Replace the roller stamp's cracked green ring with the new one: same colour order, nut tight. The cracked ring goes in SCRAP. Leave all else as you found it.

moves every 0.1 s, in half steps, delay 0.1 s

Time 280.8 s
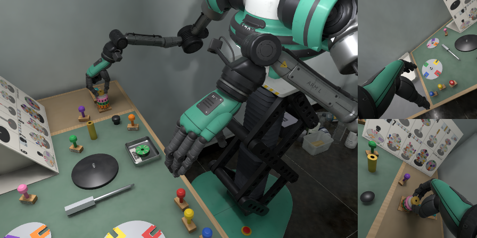C537 R420642485501600499402500481018t514530624i524563626m506561625r490542556l478541551e511611538 L507594349499600501589500546096t515512623i521394624m504394625r488393622l472396602e603587349

R501500498503616497500
R501500498503614497500
R502500499502614499500
R501500498503614497500
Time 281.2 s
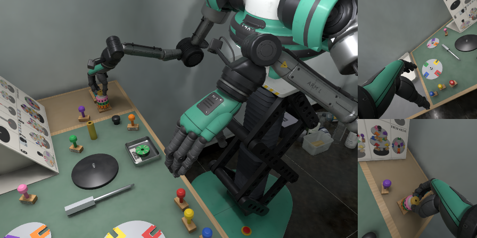C537 R419642485500600498419501559018t515529624i524563626m506561625r490543556l478542551e509616517 L507594349499600501589500546096t515512623i521394624m504394625r488393622l472396602e603587349

R501500496501614496500e446458402
R499500498501606496500e451448401
R501500498503590497500e467446393
R503500497503554497500
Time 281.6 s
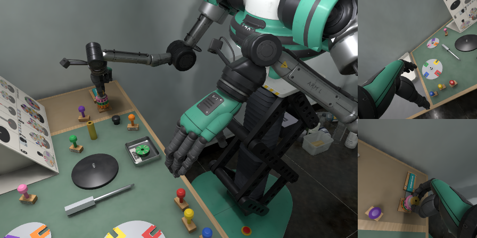C537 R419641486499600498486502599018t514529625i524562625m506560625r490543556l478542551e499609496 L507594349499600501589500546096t515512623i521394624m504394625r488393622l472396602e603587349

hold
R501500498501504498500
hold
R500502500500500500500
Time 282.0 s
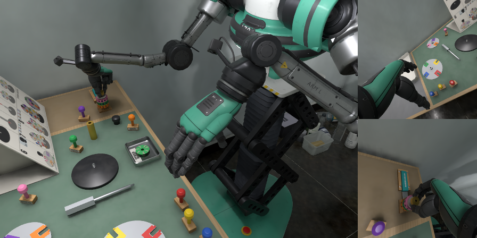C537 R419641485499600500510500599018t515529625i524563625m506560625r490543556l478542551e497604487 L507594349499600501589500546096t515512623i521394624m504394625r488393622l472396602e603587349

Rt505521493m500494498
Rt504516495i498491497m500496498
R502500501500496500500t501505499i499497499m500498499
R502500501500488500500t500499500i500501500m500500499
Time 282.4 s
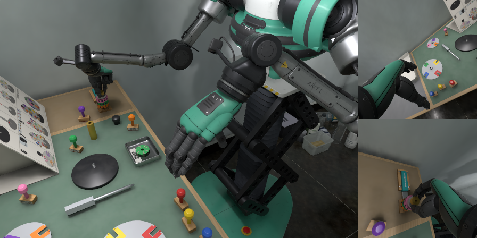C537 R419641485499600500510500599018t515529624i524563625m506560625r490543556l478542551e497604487 L507594349499600501589500546096t515512623i521394624m504394625r488393622l472396602e603587349

R500500500500462500500t500499500m500501500
R500500500500432500500t500498500i500501500m500502500
R501500502499404502500t499498500i500502500m500503500
R499498504499388502500t500495500i500505500m500507501r500499501l500499501
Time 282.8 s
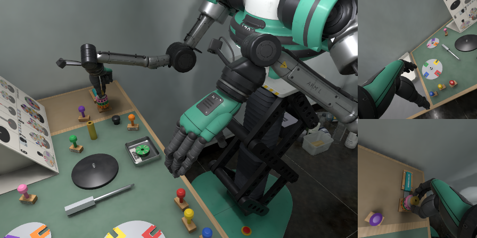C537 R419641485500600500484500599022t515526625i525565626m506562625r490543556l478542551e502609491 L507594349499600501589500546096t515512623i521394624m504394625r488393622l472396602e603587349

R499498502499382502500t500496500i499505500m500507501r500499504l500500503e544538620
R500498500499380502500t500499500i499503500l501498505e531520635
R502500501500378500500m500502500r500499507l500499503
R500498500500378500500l501498503
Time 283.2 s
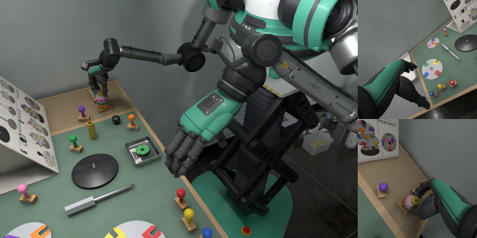C537 R420642485500600500417500555032t515523625i524570626m506569626r490542559l478541554e511617513 L507594349499600501589500546096t515512623i521394624m504394625r488393622l472396602e603587349

R498496499498378501500r500499504l501499503
R498496499498378501500l501499503
R498496501498380501500r500500501
R497498503496380501500r500500501l500500501
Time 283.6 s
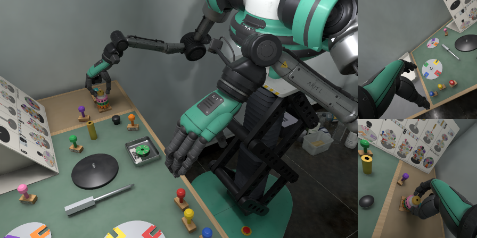C537 R420642485501600501404501471032t515524625i524570626m506570625r490540565l479539558e513614534 L507594349499600501589500546096t515512623i521394624m504394625r488393622l472396602e603587349

R495496503496380499500
R495496503498380499500l500500501
R496496501498380501500e418456465
R496498499496378499500
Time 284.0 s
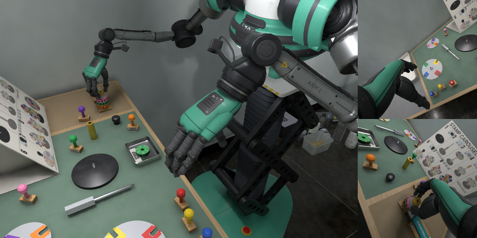C537 R420642485501600502459502409032t515524625i524570626m506570625r490540566l479539559e502603542 L507594349499600501589500546096t515512623i521394624m504394625r488393622l472396602e603587349

R496498499496378499500
R496496501498380499500
R498498501499388502500
R498496499500404500500
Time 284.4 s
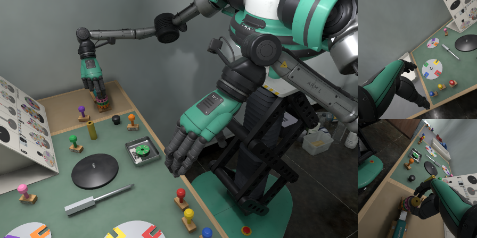C537 R419642485500600501543501410032t515524625i524570626m506570625r490540566l479539560e484592528 L507594349499600501589500546096t515512623i521394624m504394625r488393622l472396602e603587349

R500496500500442500500
R500496500500478500500
R501500502
hold
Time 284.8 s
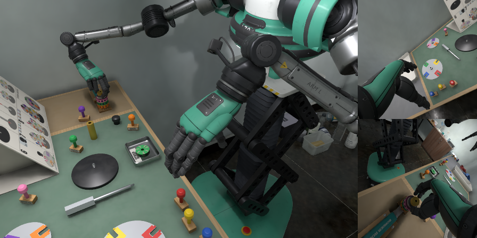C537 R419642485500600500579500438032t515524625i524570626m506570625r490540566l479539560e476582515 L507594349499600501589500546096t515512623i521394624m504394625r488393622l472396602e603587349

hold
Rt500504500i500497500m500497500
Rt500506500i500494500m500495500
Rt500506500m500495500
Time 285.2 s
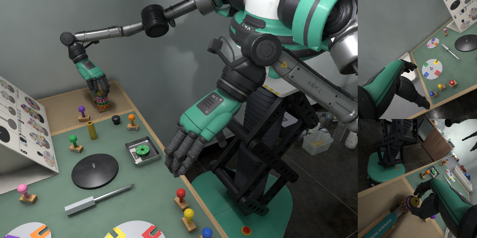C537 R419642486500600500579500438030t515524625i524569626m506569625r490540566l479539560e476582515 L507594349499600501589500546096t515512623i521394624m504394625r488393622l472396602e603587349

R499498502500502500500t500501500i500494500m500495500
R499500502501504498500i500494500m500495500
R500500500501506498500t500503499i500498499m500499499
R500500500500510500500t501512497i499497498m500497498r500500499l500500499
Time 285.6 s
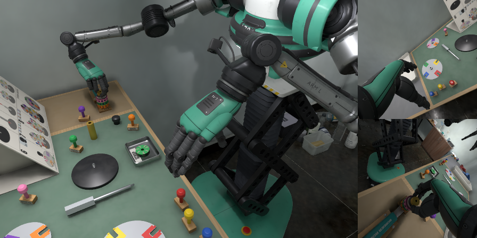C537 R419642486500600500578500437022t515526625i524563626m506563626r490540566l479539560e476582515 L507594349499600501589500546096t515512623i521394624m504394625r488393622l472396602e603587349

R499500502500516500500t502520494i499494497m500495497r500500497l501500497
R501500502500526500500t503523493i498490497m500491497
R502498501500540500500r500500497l501501497
R502498501500562500500t503520494m499490496r500500497l501500497
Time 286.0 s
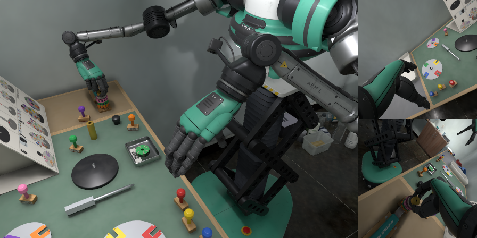C537 R419642486501600500570500428019t514530624i524563625m506563625r490540564l479539557e478585519 L507594349499600501589500546096t515512623i521394624m504394625r488393622l472396602e603587349

R502498501500580500500t504520494r500500497l500500498e551550577
R502498501500596500500r500500497l500500498
R502498501500608500500
R502498501500614500500m500491497r500501497l500501498
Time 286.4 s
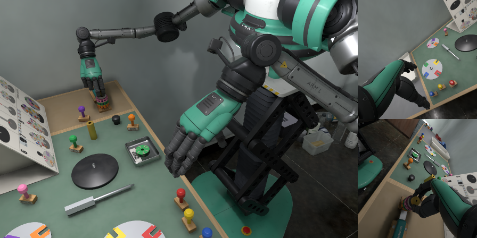C537 R419642486501600501523501403018t514530624i524563625m506563625r490540560l479539554e488594533 L507594349499600501589500546096t515512623i521394624m504394625r488393622l472396602e603587349

R502498501500614500500
R502498501500614500500e569536536
R502498501500614500500m500491496r499501499l500501499
R502498501500614500500e550544485
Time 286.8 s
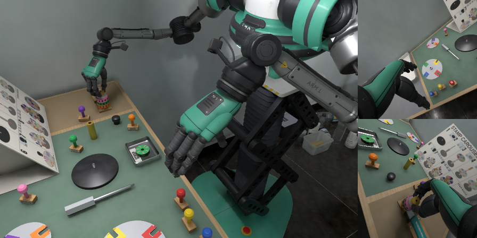C537 R420642486501600501446501416018t514530624i524563625m506563625r491541558l479540552e503603545 L507594349499600501589500546096t515512623i521394624m504394625r488393622l472396602e603587349

R500500500500614500500
R500500500500616500500i498489496r500501499l500501499
R500500500502616501500
R500500500502616499500
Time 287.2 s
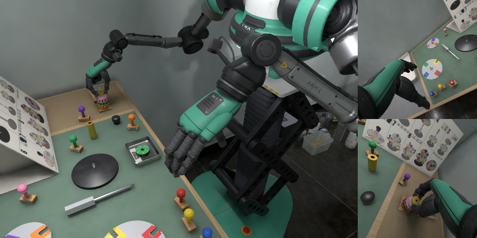C537 R420642485501600498402501482018t515530624i524563625m506562625r490542557l478541551e511612538 L507594349499600501589500546096t515512623i521394624m504394625r488393622l472396602e603587349

R500500500502614499500
R502500499503614497500
R502500499503614497500
R501500498503616497500
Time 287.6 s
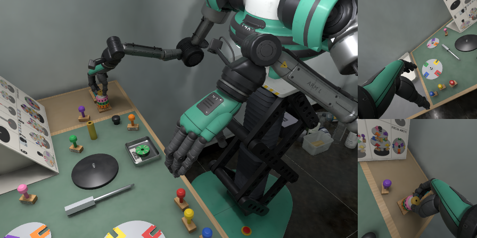C537 R419642485499600498419501559018t515530625i524563625m506562625r490542556l478542551e509616517 L507594349499600501589500546096t515512623i521394624m504394625r488393622l472396602e603587349

R501500498501614496500
R501500498501604498500
R501500498501590498500e465446401
R502500499501554498500
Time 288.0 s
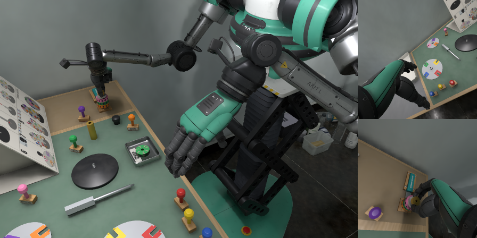C537 R419641486499600499486501599018t515530625i524563625m506562625r490542556l478542551e499609496 L507594349499600501589500546096t515512623i521394624m504394625r488393622l472396602e603587349

R503502497501520498500
Re500496492
hold
hold
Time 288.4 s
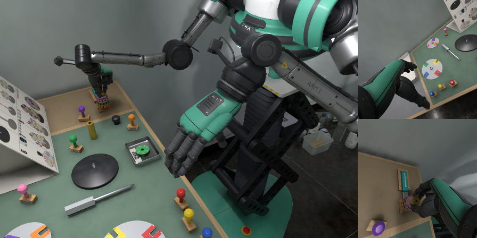C537 R419641485499600499511501599018t515530625i524563625m506562625r490542556l478542551e497604487 L507594349499600501589500546096t515512623i521394624m504394625r488393622l472396602e603587349

R500500500500496500500t502516495i499492498m500494498
R500500500500488500500t501505499i500497500m500498500
R499500502500462500500t500499500i500501500m500501500
R501500502500432500500t499499500
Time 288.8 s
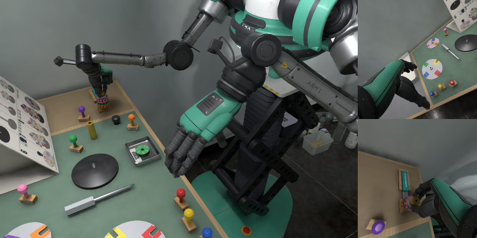C537 R419641485499600500507500600019t515529625i524563625m506563625r490542556l478542551e498604487 L507594349499600501589500546096t515512623i521394624m504394625r488393622l472396602e603587349

R501502502499404502500t499499500i499502500m500502500
R499500502499388502500t499498500i500502500m500503500e558556591
R499498502501380502500t499495499i500505500m500506500r500499501l500499501e541540630
R499498502499378502500t500496499m500506500r500497503e532522640
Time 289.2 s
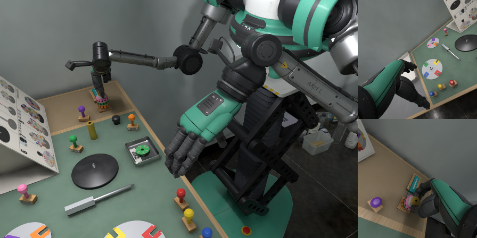C537 R419642485500600499448501585024t515526625i524566625m506564625r490542556l478542551e508615499 L507594349499600501589500546096t515512623i521394624m504394625r488393622l472396602e603587349

R500498500498376501500t500498500r500499506l501498505
R501496498498378501500r500499505l501499503
R501496498499378502500t500501500l501499505
R498496499498378501500m501500501r500500502l500499504
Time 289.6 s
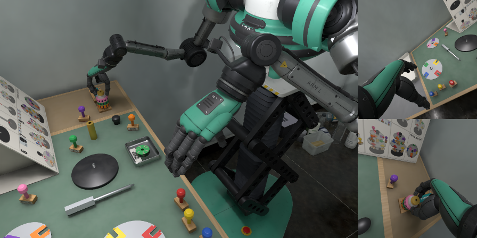C537 R420642485501600500401501515032t515523625i524570625m506570625r490540562l479540555e513617525 L507594349499600501589500546096t515512623i521394624m504394625r488393622l472396602e603587349

R498496501498378501500r500500502l500499504
R498496501496378501500r500500502l500500502
R498496501496378501500r500500502
R496496501496378501500
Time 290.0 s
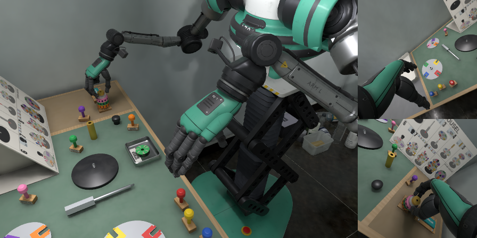C537 R420642485501600501425502434031t515524624i524570625m507570626r490540564l478539559e509608541 L507594349499600501589500546096t515512623i521394624m504394625r488393622l472396602e603587349

R496496499498378501500
R497496497498378501500r500500501
R496496499498380499500
R498498499498382499500
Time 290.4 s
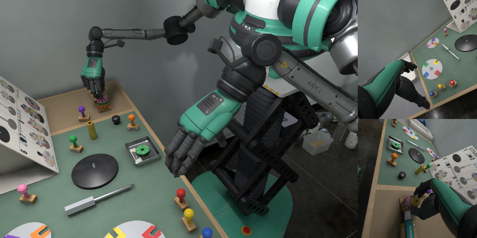C537 R420642485500600501502501400031t515524624i524570625m507570626r490540566l478539559e493598537 L507594349499600501589500546096t515512623i521394624m504394625r488393622l472396602e603587349

R498498499498388499500
R498498499500402500500
R500494500500440500500
hold
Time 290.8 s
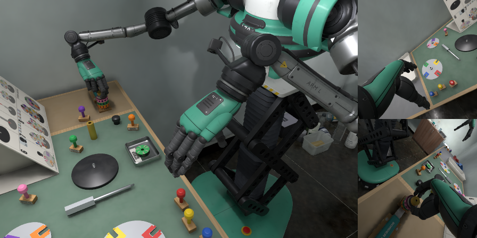C537 R419642486500600500572500431031t515524624i524570625m507570626r490540566l479539559e477584518 L507594349499600501589500546096t515512623i521394624m504394625r488393622l472396602e603587349

hold
R499500502
hold
hold
